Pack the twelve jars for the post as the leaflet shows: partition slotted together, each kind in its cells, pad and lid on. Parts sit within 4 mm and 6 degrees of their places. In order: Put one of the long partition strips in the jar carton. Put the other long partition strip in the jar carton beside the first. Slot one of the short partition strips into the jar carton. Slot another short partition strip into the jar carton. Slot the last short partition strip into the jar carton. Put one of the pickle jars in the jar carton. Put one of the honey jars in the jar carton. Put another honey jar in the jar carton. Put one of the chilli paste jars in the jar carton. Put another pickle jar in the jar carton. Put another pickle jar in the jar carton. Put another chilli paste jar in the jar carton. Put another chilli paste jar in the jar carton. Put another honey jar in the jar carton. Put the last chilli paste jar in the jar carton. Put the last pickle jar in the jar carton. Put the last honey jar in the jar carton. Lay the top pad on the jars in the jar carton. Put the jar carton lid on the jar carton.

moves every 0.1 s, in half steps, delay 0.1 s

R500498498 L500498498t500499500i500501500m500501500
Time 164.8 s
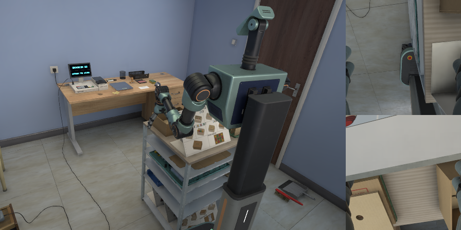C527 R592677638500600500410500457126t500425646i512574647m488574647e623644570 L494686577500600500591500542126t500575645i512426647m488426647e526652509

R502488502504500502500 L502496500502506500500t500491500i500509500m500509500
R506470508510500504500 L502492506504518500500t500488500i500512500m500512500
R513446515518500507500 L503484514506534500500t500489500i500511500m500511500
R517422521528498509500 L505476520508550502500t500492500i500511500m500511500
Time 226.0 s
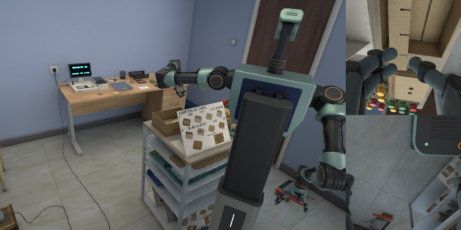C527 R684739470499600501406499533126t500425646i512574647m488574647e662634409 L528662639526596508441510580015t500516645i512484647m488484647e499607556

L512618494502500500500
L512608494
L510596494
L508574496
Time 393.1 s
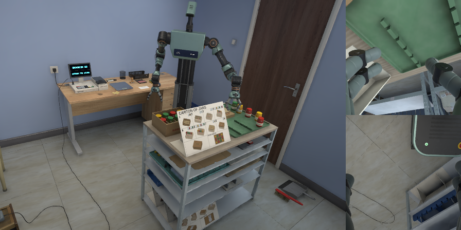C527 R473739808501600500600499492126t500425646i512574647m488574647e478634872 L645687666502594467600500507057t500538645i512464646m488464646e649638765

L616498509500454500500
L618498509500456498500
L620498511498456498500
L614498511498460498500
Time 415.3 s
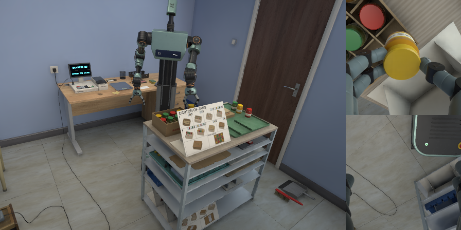C527 R430739775501600500600499504126t500425646i512574647m488574647e428634840 L549674641517599497597483482039t500527645i512472646m488472646e547636720

hold
L502498502500502500500
hold
hold
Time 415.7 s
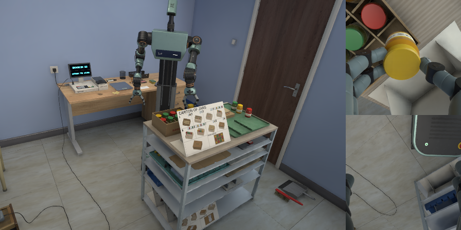C527 R430739775501600500600499504126t500425646i512574647m488574647e428634840 L549674641517599497597483482039t500527645i512472646m488472646e547636720

hold
hold
L502496502
L504496502
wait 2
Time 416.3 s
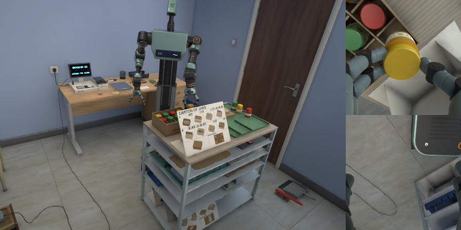C527 R430739775501600500600499504126t500425646i512574647m488574647e428634840 L550674641517599497597483482039t500527645i512472646m488472646e548636720

hold
L498506502498500502500
L494520502
L496538502500500502500
L500552502
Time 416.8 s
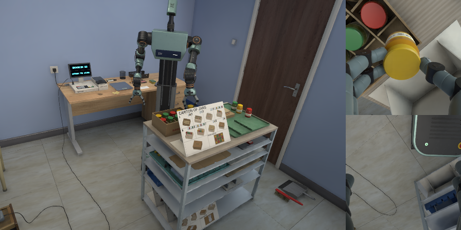C527 R430739775501600500600499504126t500425646i512574647m488574647e428634840 L549678641516599496597484482039t500527645i512472646m488472646e548637721

L502562504
L500566504
L500562502
L502556502
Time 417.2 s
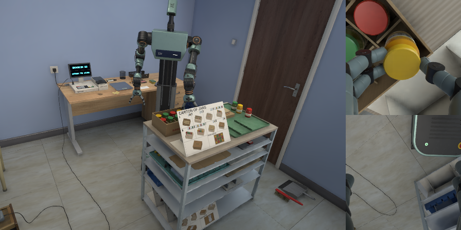C527 R430739775501600500600499504126t500425646i512574647m488574647e428634840 L549692641515599497597484482039t500527645i512472646m488472646e548638722

L502542504
L500528504t500484496i500513497m500514497
L500514502t500495499i500505499m500505499
Lt500501500i500499500m500499500
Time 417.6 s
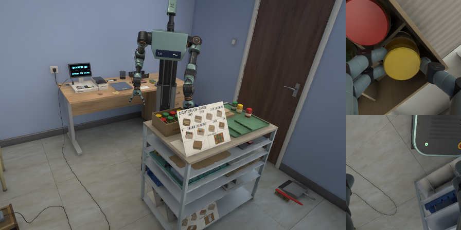C527 R430739775501600500600499504126t500425646i512574647m488574647e428634840 L549701641515599497597484482039t500528645i512472646m488472646e549638722

Lt500501500i500497500m500498500
Lt500502499i500496500m500496500
hold
Li500499500m500499500
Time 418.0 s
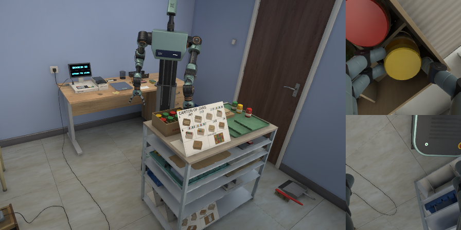C527 R430739775501600500600499504126t500425646i512574647m488574647e428634840 L549701641515599497597484482045t500531645i512469646m488469646e549638722

hold
hold
Lt500499500
hold
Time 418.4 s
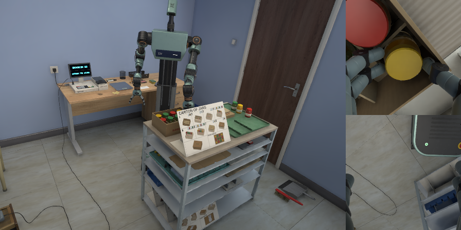C527 R430739775501600500600499504126t500425646i512574647m488574647e428634840 L549701641515599497597484482047t500532645i512468646m488469646e549638722

hold
L500482502
L500464502t500504500i500496500m500496500
L502446504t500506501m500495500
L508436506500498500500i500496500
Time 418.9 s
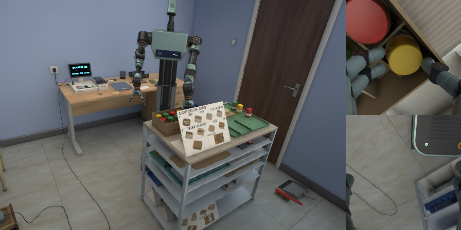C527 R430739775501600500600499504126t500425646i512574647m488574647e428634840 L549696641515599496597484481050t500534645i512467646m488467646e549639722

L527444515498492500500
L553460526498484502500t500501500
L580482541498474502500
L600492550496466502500
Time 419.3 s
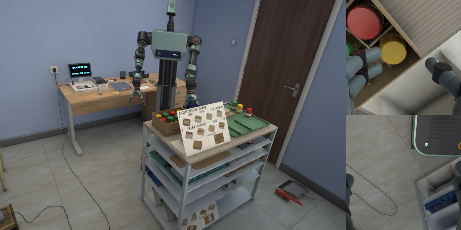C527 R430739775501600500600499504126t500425646i512574647m488574647e428634840 L557686645515599496598485490057t500538646i512464646m488464646e555643726

L608498556494458502500
L610498556494452502500
L608500556494448502500
L608500556492446502500
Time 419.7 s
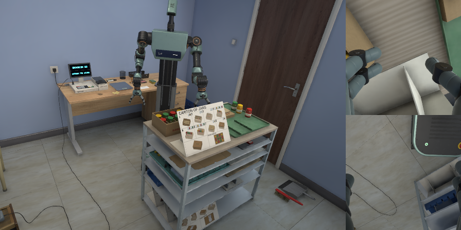C527 R430739775501600500600499504126t500425646i512574647m488574647e428634840 L580686656515599496596486523057t500538646i512464646m488464646e575648737

L608498554492442502500
L606498554492440500500
L606498556490438498500
L604498556490438496500
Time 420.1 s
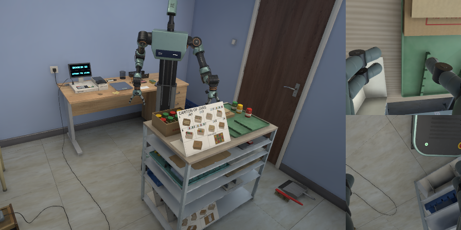C527 R430739775501600500600499504126t500425646i512574647m488574647e428634840 L603686668516599497577489563057t500538646i512464646m488464646e598645749

L604498554492434496500
L604498554492434496500
L604498554492436494500
L606498554492436492500
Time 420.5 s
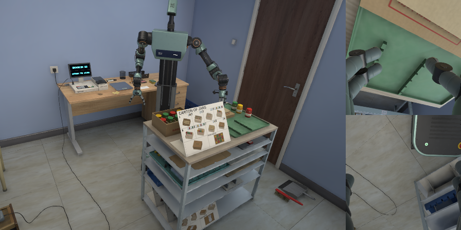C527 R430739775501600500600499504126t500425646i512574647m488574647e428634840 L627686680521598499538492592057t500538646i512464646m488464646e617634761

L606498554494436492500
L602498552496438492500
L604496552496440492500
L604496552496442492500
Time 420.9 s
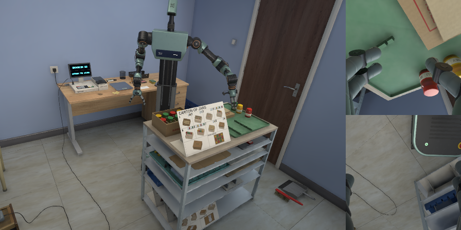C527 R430739775501600500600499504126t500425646i512574647m488574647e428634840 L650686692526596507491495599057t500538646i512464646m488464646e628621767

L606498554498446492500
L604498554500452492500
L604498552500456492500
L602500550500460492500
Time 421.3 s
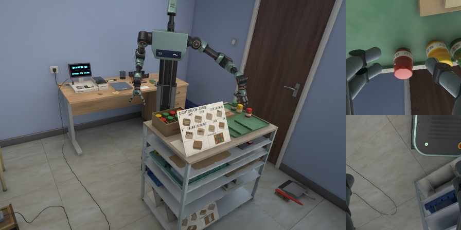C527 R430739775501600500600499504126t500425646i512574647m488574647e428634840 L674686704526595517453498588057t500538646i512464646m488464646e632614767

L586516544500470494500
L567532535500480494500
L537540522502490496500
L510536506502498498500
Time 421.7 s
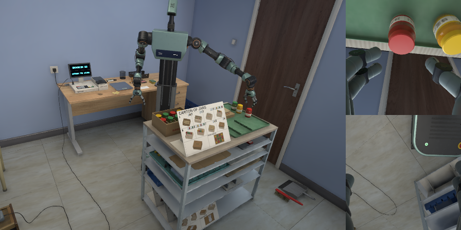C527 R430739775501600500600499504126t500425646i512574647m488574647e428634840 L692691713525594522435500576057t500538646i512464646m488464646e628618760

L498524500
hold
hold
hold
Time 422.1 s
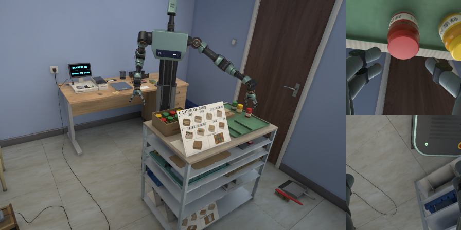C527 R430739775501600500600499504126t500425646i512574647m488574647e428634840 L692696713526594523435499576057t500538646i512464646m488464646e627619758

hold
hold
L494498500
L494498498
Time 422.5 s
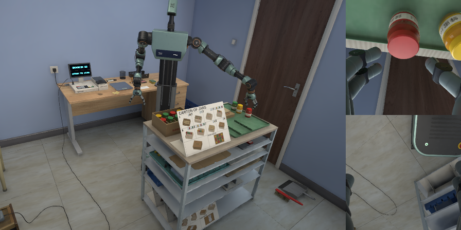C527 R430739775501600500600499504126t500425646i512574647m488574647e428634840 L692696713526594523435499576057t500538646i512464646m488464646e627620758

L496496500
hold
hold
hold
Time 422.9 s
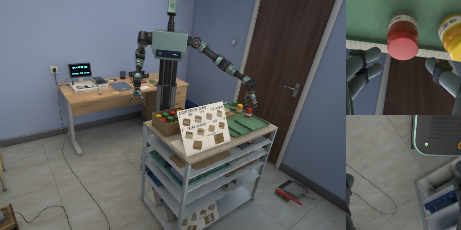C527 R430739775501600500600499504126t500425646i512574647m488574647e428634840 L692696713526594523435499576057t500538646i512464646m488464646e627620758

L498516500t500498500i500501500m500501500
L498534502498500500500t500494499i500504500m500504500
L498536502t500498500i500502500m500502500
L498526500t500491498i500507499m500507499
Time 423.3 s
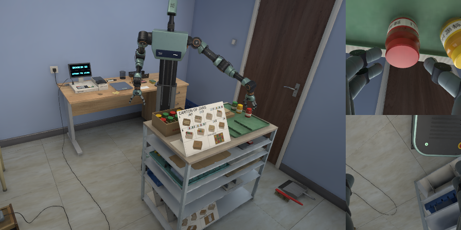C527 R430739775501600500600499504126t500425646i512574647m488574647e428634840 L692701713526594522435500576051t500534645i512466646m488466646e625622755

L496516500t500497500i500503500m500503500
L498502502500500498500t500496500i500504500m500505500
Lt500502501i500504501m500504501
Lm500504500
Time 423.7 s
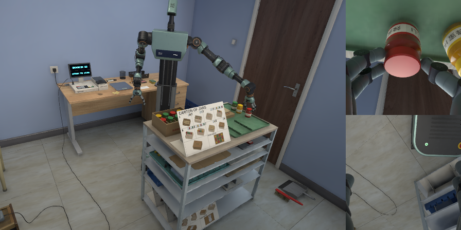C527 R430739775501600500600499504126t500425646i512574647m488574647e428634840 L692704713526594522435500576044t500531645i512470646m488470647e623623753

Li500505500m500499500
Lt500492499i500505499m500505499
Lt500481495i500512497m500513497
Lt500472490i500520493m500521494
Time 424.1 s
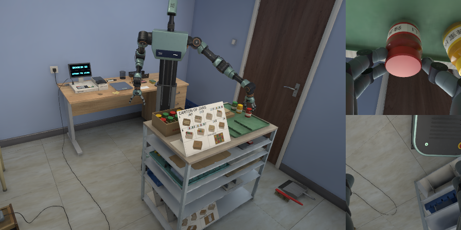C527 R430739775501600500600499504126t500425646i512574647m488574647e428634840 L692704713526594522435500576040t500530645i512473647m488472646e624623753

Li500521493m500521493
L498494500t500476492i500520494m500520494
L498482500t500483495i500515496m500515496
L500462500t500481494i500516496m500516496
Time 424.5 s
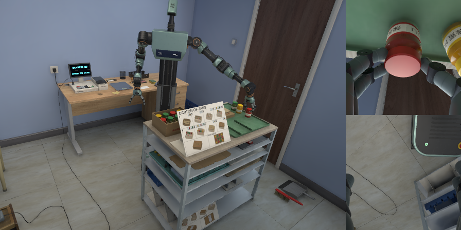C527 R430739775501600500600499504126t500425646i512574647m488574647e428634840 L692703713526594522435500576039t500529645i512473646m488473646e624622754

L500436502t500484496i500514497m500514497
L496416502t500482495i500515496m500515496
L486404495500502500500t500480493i500517495m500517495
L473402487500504500500t500478493i500518495m500518495
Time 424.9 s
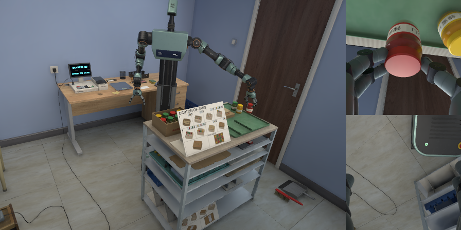C527 R430739775501600500600499504126t500425646i512574647m488574647e428634840 L691687712527594522436500576039t500529645i512473647m488473646e631614763

L441424472500512502500m500517495
L414448458500520502500t500479493i500517495
L396472450500526502500
L390488446500530500500
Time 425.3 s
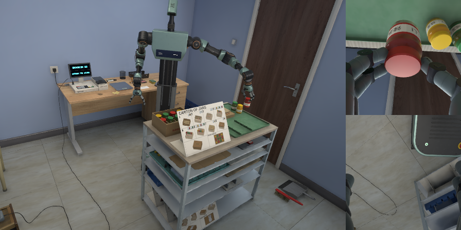C527 R430739775501600500600499504126t500425646i512574647m488574647e428634840 L675675704529594518447500585039t500529645i512473647m488473646e635606768

L388496443500534500500
L392496444500536502500
L388496443500540502500
L392496446500542500500
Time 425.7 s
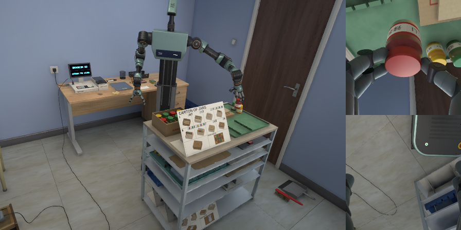C527 R430739775501600500600499504126t500425646i512574647m488574647e428634840 L651675691533594510472500596039t500529645i512473647m488473646e628619765

L390496446500544500500
L388496443500546500500
L392496446500546500500
L390496446498548500500
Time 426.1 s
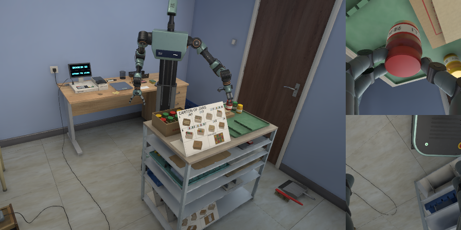C527 R430739775501600500600499504126t500425646i512574647m488574647e428634840 L627675678534594498507500600039t500529645i512473647m488473646e613636757

L392496448498548500500
L392498448500550500500
L390498446500550500500
L390496444500550500500
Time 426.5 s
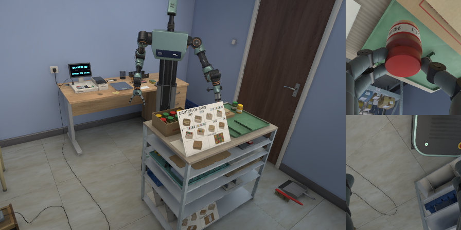C527 R430739775501600500600499504126t500425646i512574647m488574647e428634840 L604675665531594485543500590039t500529645i512473647m488473646e592648748

L394496446500550500500
L392496446498550500500
L396496448498548500500
L392496446498548500500
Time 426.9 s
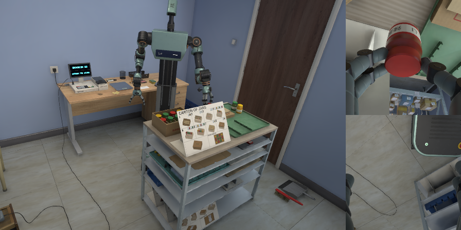C527 R430739775501600500600499504126t500425646i512574647m488574647e428634840 L580675653523594475573500569039t500529645i512473647m488473646e570651740

L392496446500546500500
L392496446500544500500
L394496446498542500500
L396498448498538502500
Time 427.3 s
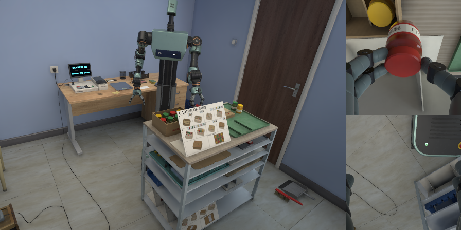C527 R430739775501600500600499504126t500425646i512574647m488574647e428634840 L556675640514594469591500540039t500529645i512473647m488473646e552647733

L396496448500536502500
L398496448500534500500
L402496450498528500500
L408496454498524502500
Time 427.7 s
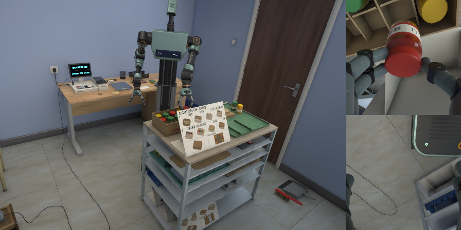C527 R430739775501600500600499504126t500425646i512574647m488574647e428634840 L534675628506594467599500517039t500529645i512473647m488473646e540638724

L431494465498516502500
L457496478498510502500
L480496491
hold
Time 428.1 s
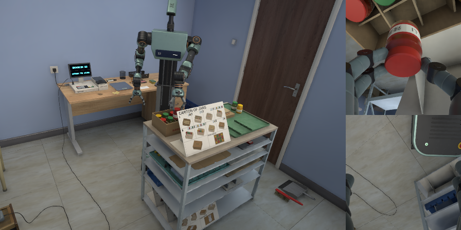C527 R430739775501600500600499504126t500425646i512574647m488574647e428634840 L522675622502594466600500507039t500529645i512473647m488473646e536632719

hold
hold
hold
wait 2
L506496504
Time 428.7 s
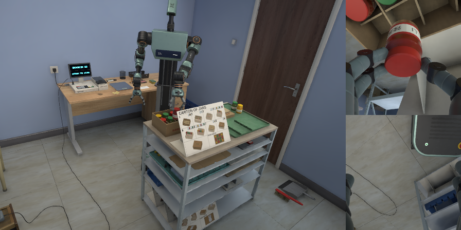C527 R430739775501600500600499504126t500425646i512574647m488574647e428634840 L522675622502594466600501508039t500529645i512473647m488473646e536632719

hold
Lt500480494i500516495m500516495
hold
hold
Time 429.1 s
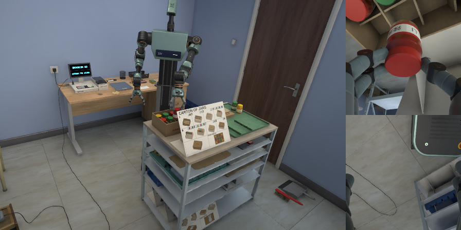C527 R430739775501600500600499504126t500425646i512574647m488574647e428634840 L523675622502594466600501508039t500529645i512473647m488473646e537632719

L498508502
L498520502
L500538504502500500500
L502552502
